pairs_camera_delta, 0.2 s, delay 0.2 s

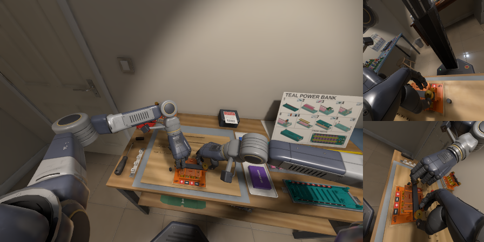R 106 188 526, 1 72 69, -79 -42 45, 29, tips 15 25 124, 24 69 125, 6 69 125, -9 40 65, -22 40 58. L -19 177 536, 0 72 69, -44 -62 65, 29, tips 15 -25 125, 24 -69 125, 7 -69 125, -10 -41 63, -22 -39 58. Base. Camera 1463, 0 -72 -69

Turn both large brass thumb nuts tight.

R: position x=+0 y=-2 z=+0 rotation rx=-0.1 ry=-23.7 rz=-22.1 grip=+1 thumb thumb_x=+0 thumb_y=+1 thumb_z=+0 index index_x=+0 index_y=+0 index_z=+0 middle middle_x=+0 middle_y=+0 middle_z=+0 ring ring_x=-1 ring_y=+1 ring_z=+1 little little_x=+1 little_y=+0 little_z=+1 | L: position x=+0 y=+0 z=+1 rotation rx=+0.1 ry=-23.4 rz=-22.9 grip=+1 thumb thumb_x=+0 thumb_y=+0 thumb_z=+0 index index_x=+0 index_y=+0 index_z=+0 middle middle_x=+0 middle_y=+1 middle_z=+0 ring ring_x=+0 ring_y=+1 ring_z=+2 little little_x=+0 little_y=+0 little_z=+1 | base forward=+0 left=+0 turn_left=+0.0
